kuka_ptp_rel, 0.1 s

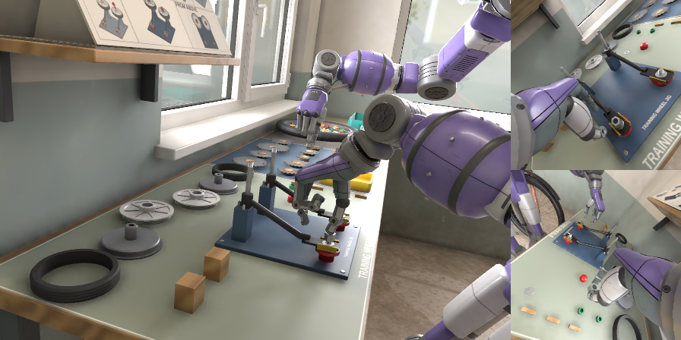R joints 39 53 -20 91 91 -82 -74, 419 -292 140, 0 0 -100, 9 100 0, 4, tips 15 33 124, 16 59 126, 7 45 63, -10 42 56. L joints 4 24 -26 132 2 -71 18, 320 95 82, 0 0 -100, -95 32 0, 21, tips 15 -21 124, 15 -69 125, 6 -44 74, -10 -40 66. Torso joints 472. Base. Camera 231 756 349, 29 -92 -27, -94 -33 10

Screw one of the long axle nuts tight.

R: PTP_REL {A1 1.17, A2 -0.62, A3 -1.05, A4 0.05, A5 0.61, A6 -2.35, A7 -2.23}
R: GRIP(0.0)
L: PTP_REL {A1 -0.88, A2 -1.31, A3 -0.97, A4 0.77, A5 -2.73, A6 -0.85, A7 0.86}
L: GRIP(19.2)
L: SET_thumb({thumb_x 0.1, thumb_y -1.4, thumb_z -0.2})
L: SET_index({index_x 0.0, index_y 3.0, index_z -0.3})
